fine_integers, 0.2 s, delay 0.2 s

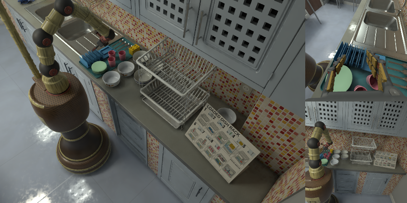R 491 157 182, -12 68 -73, 95 28 10, 74. Base. Camera -260 -1282 1424, 43 44 -79, 71 -70 0
49064,15679,18187,-14584,-20429,-6980,7413,0,0,0

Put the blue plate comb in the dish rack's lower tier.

49976,18236,12926,-16469,-17456,-8012,7414,-3,3,1
